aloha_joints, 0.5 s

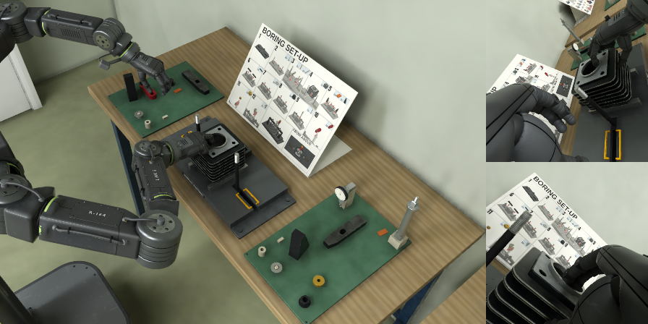R joints 75 50 -97 119 -1 -70 95, 577 -155 132, 54 -1 -84, 84 -1 54, 35, tips 13 13 104, 20 62 106, 6 61 106, -8 36 47, -18 35 43. L joints 90 43 -88 100 88 -45 3, 564 59 210, 10 -14 -98, -56 81 -17, 35, tips 12 -16 105, 20 -63 105, 5 -64 106, -8 -34 55, -18 -33 50. Torso joints 705. Base. Camera 99 -957 1162, 40 52 -76, 79 -61 0
[1.575, 0.751, -1.537, 1.746, 1.544, -0.784, 0.046, 0.44, 0.012, -0.016, 0.105, 0.020, -0.063, 0.105, 0.005, -0.064, 0.106, -0.008, -0.034, 0.055, -0.018, -0.033, 0.050, 1.304, 0.870, -1.693, 2.084, -0.011, -1.222, 1.653, 0.44, 0.013, 0.013, 0.104, 0.020, 0.062, 0.106, 0.006, 0.061, 0.106, -0.008, 0.036, 0.047, -0.018, 0.035, 0.043, 0.705, 0.000, 0.000, 0.000]

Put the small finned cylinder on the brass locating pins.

[1.575, 0.754, -1.537, 1.751, 1.543, -0.783, 0.048, 0.44, 0.012, -0.015, 0.105, 0.020, -0.064, 0.105, 0.005, -0.064, 0.106, -0.008, -0.034, 0.055, -0.018, -0.033, 0.050, 1.289, 0.861, -1.727, 2.074, -0.076, -1.227, 1.698, 0.25, 0.018, 0.052, 0.090, 0.018, 0.047, 0.102, 0.005, 0.044, 0.097, -0.008, 0.035, 0.047, -0.018, 0.035, 0.042, 0.705, 0.000, 0.000, 0.000]
